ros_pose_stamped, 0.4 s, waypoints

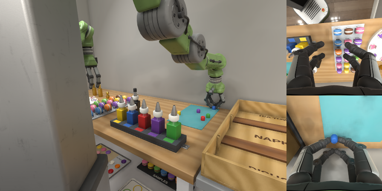R 556 -571 885, 22 -14 -96, 54 84 0, 16, tips 18 -15 147, 18 16 147, -18 6 147, -18 -6 147. L 435 100 1046, 0 0 -100, 66 75 0, 52, tips 19 34 146, 18 -34 146, -18 -34 146, -18 34 146. Base. Camera -285 -227 1170, 96 8 -25, 7 -100 -4
right_pose: {position: {x: 0.5559, y: -0.5709, z: 0.8853}, orientation: {x: 0.281, y: 0.951, z: -0.037, w: 0.127}}
right_gripper: {position: 0.0156}
right_thumb: {thumb_x: 0.0180, thumb_y: -0.0154, thumb_z: 0.1466}
right_index: {index_x: 0.0184, index_y: 0.0162, index_z: 0.1469}
right_middle: {middle_x: -0.0184, middle_y: 0.0064, middle_z: 0.1474}
right_ring: {ring_x: -0.0184, ring_y: -0.0062, ring_z: 0.1474}
left_pose: {position: {x: 0.4355, y: 0.1002, z: 1.0456}, orientation: {x: 0.355, y: 0.935, z: -0.001, w: 0.000}}
left_gripper: {position: 0.0523}
left_thumb: {thumb_x: 0.0186, thumb_y: 0.0344, thumb_z: 0.1463}
left_index: {index_x: 0.0184, index_y: -0.0339, index_z: 0.1465}
left_middle: {middle_x: -0.0184, middle_y: -0.0344, middle_z: 0.1465}
left_ring: {ring_x: -0.0184, ring_y: 0.0343, ring_z: 0.1465}
base: {forward: 0.0000, left: 0.0000, turn_left: 0.000}

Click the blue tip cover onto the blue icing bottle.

right_pose: {position: {x: 0.5557, y: -0.5710, z: 0.8994}, orientation: {x: 0.281, y: 0.951, z: -0.037, w: 0.127}}
right_gripper: {position: 0.0000}
right_thumb: {thumb_x: 0.0180, thumb_y: -0.0100, thumb_z: 0.1446}
right_index: {index_x: 0.0184, index_y: 0.0072, index_z: 0.1439}
right_middle: {middle_x: -0.0184, middle_y: -0.0034, middle_z: 0.1428}
right_ring: {ring_x: -0.0184, ring_y: 0.0042, ring_z: 0.1429}
left_pose: {position: {x: 0.4356, y: 0.1003, z: 1.0455}, orientation: {x: 0.355, y: 0.935, z: -0.001, w: 0.000}}
left_gripper: {position: 0.0534}
left_thumb: {thumb_x: 0.0186, thumb_y: 0.0351, thumb_z: 0.1463}
left_index: {index_x: 0.0184, index_y: -0.0343, index_z: 0.1465}
left_middle: {middle_x: -0.0184, middle_y: -0.0347, middle_z: 0.1465}
left_ring: {ring_x: -0.0184, ring_y: 0.0354, ring_z: 0.1465}
